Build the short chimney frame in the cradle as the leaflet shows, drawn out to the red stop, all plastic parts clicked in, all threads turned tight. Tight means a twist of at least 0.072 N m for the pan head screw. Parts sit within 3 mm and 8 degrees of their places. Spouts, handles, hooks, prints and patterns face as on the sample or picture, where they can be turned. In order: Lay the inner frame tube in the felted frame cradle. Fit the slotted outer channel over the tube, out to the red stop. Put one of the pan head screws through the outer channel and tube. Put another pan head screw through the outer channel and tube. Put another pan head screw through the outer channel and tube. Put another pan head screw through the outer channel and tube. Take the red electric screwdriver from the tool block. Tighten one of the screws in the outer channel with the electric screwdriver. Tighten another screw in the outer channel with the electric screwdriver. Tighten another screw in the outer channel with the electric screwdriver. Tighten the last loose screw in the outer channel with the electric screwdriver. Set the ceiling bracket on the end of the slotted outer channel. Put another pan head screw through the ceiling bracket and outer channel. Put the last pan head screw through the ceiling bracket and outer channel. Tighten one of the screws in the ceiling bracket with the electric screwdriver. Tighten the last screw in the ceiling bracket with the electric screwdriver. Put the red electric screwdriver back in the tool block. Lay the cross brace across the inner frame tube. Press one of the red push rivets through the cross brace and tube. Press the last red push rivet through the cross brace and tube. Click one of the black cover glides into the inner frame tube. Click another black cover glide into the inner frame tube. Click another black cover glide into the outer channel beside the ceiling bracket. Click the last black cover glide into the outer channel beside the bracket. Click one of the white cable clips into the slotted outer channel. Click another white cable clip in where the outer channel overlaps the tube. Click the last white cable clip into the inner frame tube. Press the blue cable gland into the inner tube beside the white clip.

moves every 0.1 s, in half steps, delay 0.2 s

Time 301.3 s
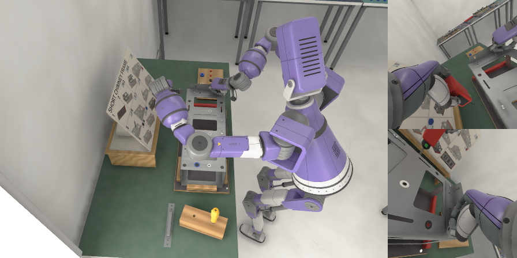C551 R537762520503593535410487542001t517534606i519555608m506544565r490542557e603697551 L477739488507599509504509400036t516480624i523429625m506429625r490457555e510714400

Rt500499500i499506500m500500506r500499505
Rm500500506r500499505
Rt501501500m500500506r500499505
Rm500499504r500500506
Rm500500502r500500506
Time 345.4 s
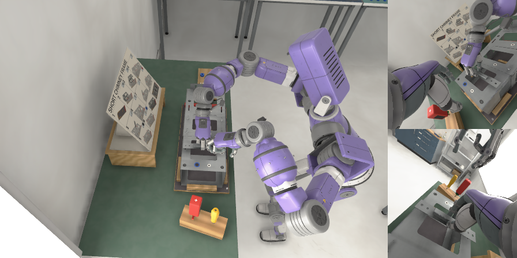C551 R518755430501600492495492400008t515535624i523558625m506558625r490543556e566705511 L532722401498600500594502466060t515491624i524416625m506416625r490460566e587698327

hold
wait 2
R498506502
R496512502
R496514502
R498510500
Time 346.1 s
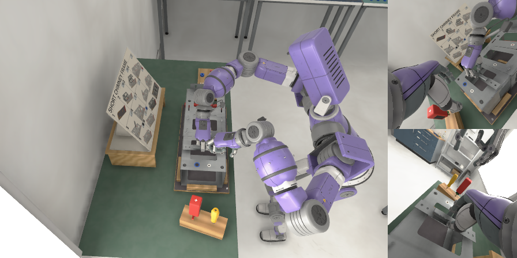C551 R518756430501600492495492400008t515535624i523558625m506558625r490543556e566706512 L532723401498600500594502466060t515491624i524416625m506416625r490460566e587698327

R500510500
R500510500
R500506500
R500502500
hold
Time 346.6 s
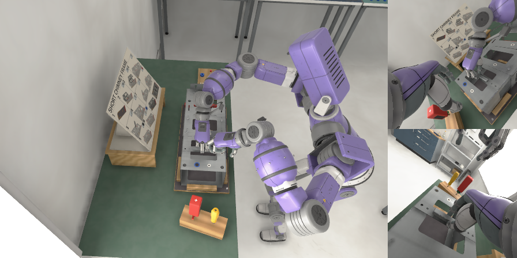C551 R518759430501600492495492400008t515535624i523558625m506558625r490543556e566708511 L532723401498600500594502466060t515491624i524416625m506416625r490460566e587698327

R500500500502500500500
hold
Rt502517494i499492497m500493498
Rt500506498i500497499m500498499
Rt500499500i500501500m500501500
Rt500499500i500502500m500501500
Rt500499500i499502500m500502500
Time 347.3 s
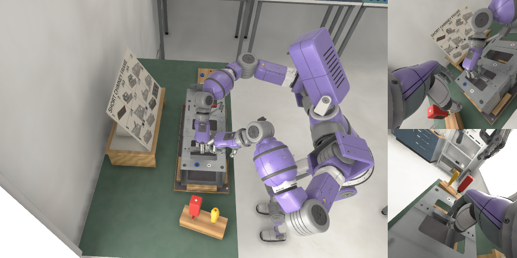C551 R518759430501600493495493400011t514533625i524559625m506560625r490543556e566708511 L532723401498600500594502466060t515491624i524416625m506416625r490460566e587698327

Rt500498500i500502500m500502500
Rt500495500i500505500m500506500r500499502
Rt500494500i500506500m500506500r500499505
Ri500505500r500499505
Rt501498500i500503500r500499506
Rm500501500r500499505
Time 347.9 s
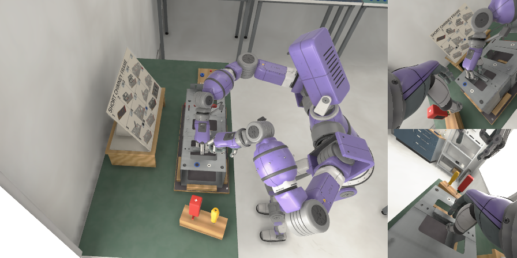C551 R518759430501600493495493400024t514527625i523566625m506566625r490542560e566708511 L532723401498600500594502466060t515491624i524416625m506416625r490460566e587698327

Rr500499504
hold
hold
R500484500r500500501
R500468500
R500464500498500500500
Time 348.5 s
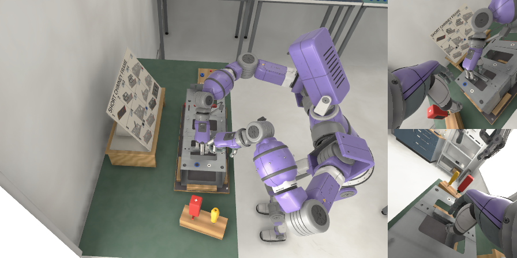C551 R518759430501600493495493400026t515526625i524567625m506567625r490540565e566707511 L532723401498600500594502466060t515491624i524416625m506416625r490460566e587698327

R502470502
R500482500
hold
hold
hold
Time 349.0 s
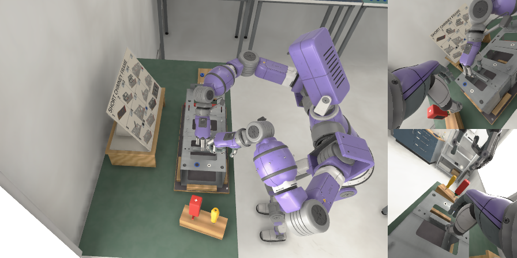C551 R518752430501600492494492400026t515526625i524567625m506567625r490541566e566705511 L532723401498600500594502466060t515491624i524416625m506416625r490460566e587698327

hold
Rt500496501i500506502m499496498
Rt500485502i498518503m499484486
Rt500472500i497530500m499479469
Rt500467498i493530497m500482459
Rt500475497i494521496m501492466
Ri495510497m501497483
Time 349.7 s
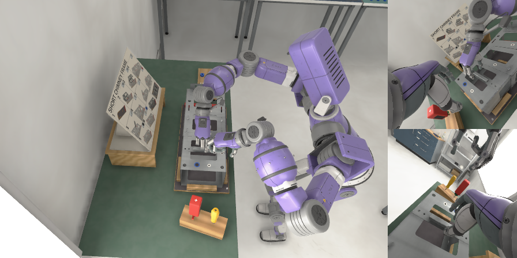C551 R518752430501600492495492400047t515507626i521591628m505548602r490541566e566705511 L532723401498600500594502466060t515491624i524416625m506416625r490460566e587698327

Rm501499494
Rm500500496
Rm500501497
R501500506500502500500t500508502i500497501
R503498530500508502500t500514502i500492502e513484529
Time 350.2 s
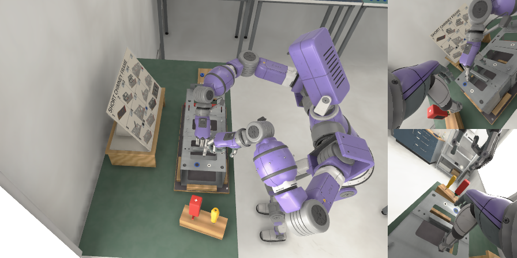C551 R518752430501600492495492400071t515488623i515606624m506543575r490541566e566705511 L532723401498600500594502466060t515491624i524416625m506416625r490460566e587698327

R506494558500516504500t500515500i500489502e528480557
R508492584501524506500t500512496i500488500e540484576
R510494601501528506500t500509490i500489494e553486589
R511496607501530506500t501511483i500490489e563490588
R509496608503530506500t500509486i500489483e566492580
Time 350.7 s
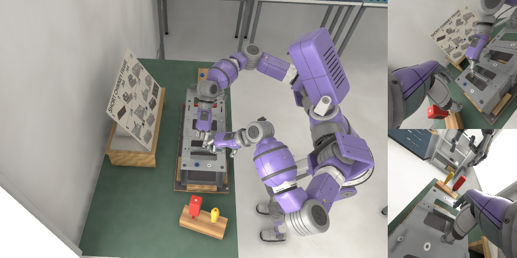C551 R519751444496600493481492402047t515506622i515592625m506544574r490541566e575701528 L532722401498600500594502466060t515491624i524416625m506416625r490460566e587698327

R509494608503530506500t501511491i501489487e570490571
R511494605503528506500t501511497i501489493e569494561
R511492605505526506500t501511499i501490498e568502555
R509492608505524506500t500506500i500495500e567508549
R509488606505520506500t500503498i501494498m500500499r500500499e567504541
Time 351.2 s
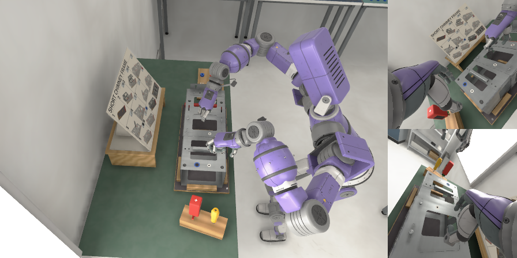C551 R522749474488599497455492411021t517522607i516573608m506544574r490541566e595700547 L532723401498600500594502466060t515491624i524416625m506416625r490460566e587698327

R509488606507518505500t499494500i500498500m500499500r500499500e564506536
R509482606507518507500t500499500i500496500m500500501
R509482606505516508500t500501501i500498501m500500501r500500501
R511486605505514506500
R509490604507512505500t500503500i500498500
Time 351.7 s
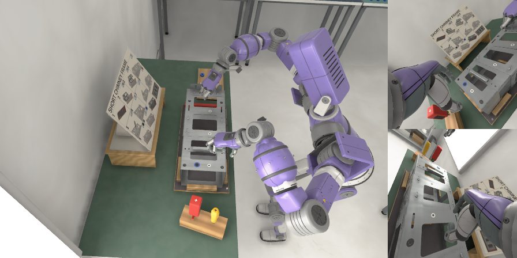C551 R524745504482598504439492421016t517524606i517566607m506543575r490540566e613703557 L532722401498600500594502466060t515491624i524416625m506416625r490460566e587698327

R509500606507512505500t501512496i502488495m500500497r500500498
R511512603507514505500t501502500i500499500m500500499r500500499
R511526603506516503500i500503501
R510534599506518503500m500500502r500500501
R510542596504518504500
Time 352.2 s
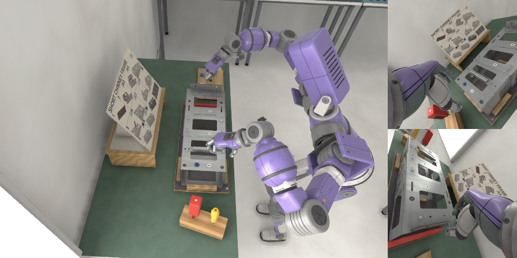C551 R527746533477597511430492429004t518532605i518560606m506543573r490540565e625709561 L532723401498600500594502466060t515491624i524416625m506416625r490460566e587698327

R510548594504516504500
R509554592506516503500
R511558589506518503500
R511562587504518504500
R509564586504518504500
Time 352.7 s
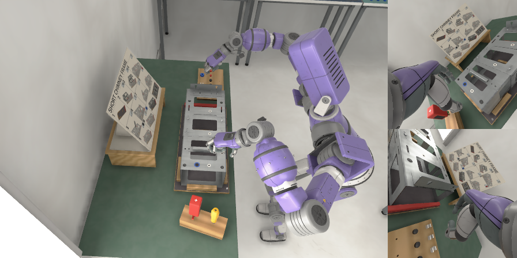C551 R529759560477595519420493441010t518529607i518565608m506543575r490540566e632713562 L532723401498600500594502466060t515491624i524416625m506416625r490460566e587698327

R509568586506518503500
R508566582506518503500
R510568581504518504500e480504500
R510570577504518502500e474506497
R508572576506516501500e463510494
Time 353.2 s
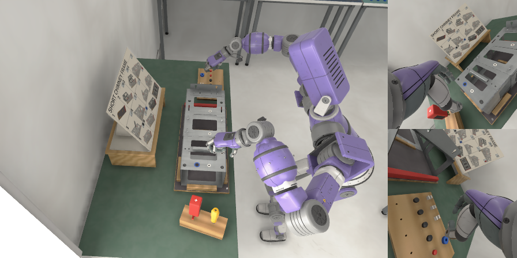C551 R532777583478594527411492455010t518529607i518565608m506543575r490540566e630715562 L532723401498600500594502466060t515491624i524416625m506416625r490460566e587698327

R507570566506514501500e461520492
R505556546504510502500e467526493
R502544524502506502500e479528494
R501524510
hold
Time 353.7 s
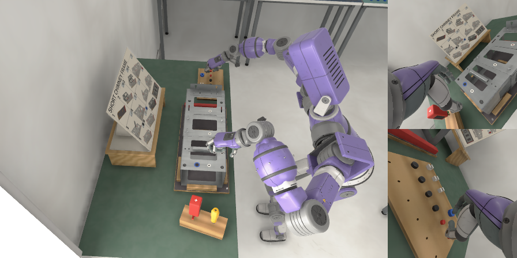C551 R534794600481593532406492466010t518529607i518565608m506543575r490540566e621720560 L532723401498600500594502466060t515491624i524416625m506416625r490460566e587698327

hold
hold
hold
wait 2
R498514500
R496526498
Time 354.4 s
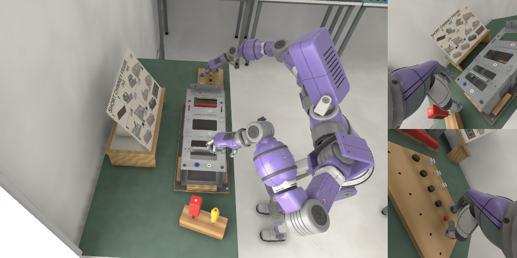C551 R534796601480592533406492467010t518529607i518565608m506543575r490540566e621721560 L532723401498600500594502466060t515491624i524416625m506416625r490460566e587698327

R496526498
R500518500
R502510500
hold
hold
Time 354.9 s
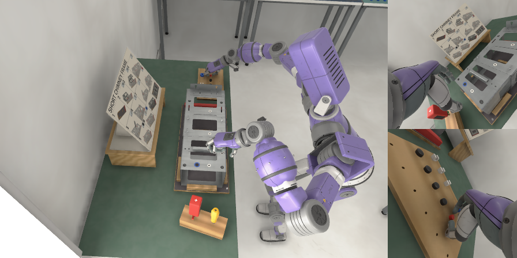C551 R534801601480592533406492467010t518529606i518565608m506543575r490540566e619724559 L532723401498600500594502466060t515491624i524416625m506416625r490460566e587698327

Rt500503500i500497500
R498500500t500505500i500495500e502508500
R498502500e502510500
R500502500i500495500
Ri501495500
Rt500501500i501495500
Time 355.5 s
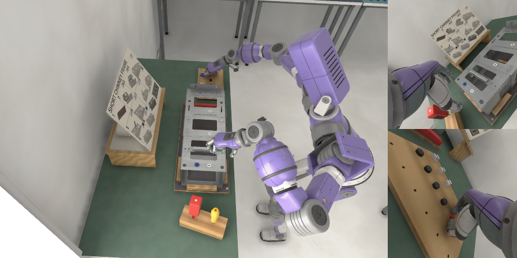C551 R534802601480592533406492467003t517533606i518561608m506543575r490540566e619725559 L532723401498600500594502466060t515491624i524416625m506416625r490460566e587698327

Rt500498499i500499499
Rt500501498i500498498m500500497r500500498
Ri500499498r500500497
Rt500502500i500499500m500500497
Rm500500497r500500497
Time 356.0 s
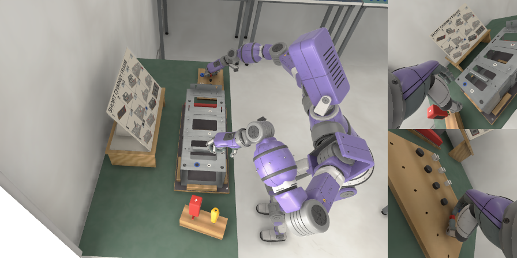C551 R534802601480592533406492467002t517533605i518558607m506543572r490540564e619725559 L532723401498600500594502466060t515491624i524416625m506416625r490460566e587698327

Ri500498500m500500497
Rt500502499r500501498
Ri500497499
hold
hold
